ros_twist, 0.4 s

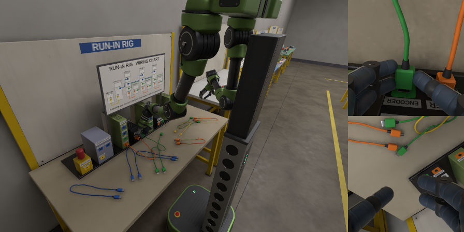R 345 -450 247, 41 8 -91, 41 87 26, 28, tips 0 -23 146, 12 22 147, -12 22 147. L 539 102 55, 14 -6 -99, 4 100 -6, 16, tips 0 16 144, 12 -18 146, -12 -18 146. Base. Camera -255 831 843, 50 -71 -50, -80 -60 5

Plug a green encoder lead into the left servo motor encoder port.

right_twist: {linear: {x: 0.000, y: 0.000, z: 0.000}, angular: {x: 0.00, y: 0.00, z: 0.00}}
right_gripper: {position: 0.028}
right_thumb: {thumb_x: 0.000, thumb_y: 0.000, thumb_z: 0.000}
right_index: {index_x: 0.000, index_y: 0.000, index_z: 0.000}
right_middle: {middle_x: 0.000, middle_y: 0.000, middle_z: 0.000}
left_twist: {linear: {x: 0.001, y: 0.000, z: 0.000}, angular: {x: 0.00, y: 0.00, z: 0.00}}
left_gripper: {position: 0.002}
left_thumb: {thumb_x: 0.000, thumb_y: 0.003, thumb_z: 0.003}
left_index: {index_x: 0.000, index_y: 0.004, index_z: -0.003}
left_middle: {middle_x: 0.000, middle_y: 0.000, middle_z: 0.000}
cmd_vel: {linear: {x: 0.000, y: 0.000}, angular: {z: 0.000}}
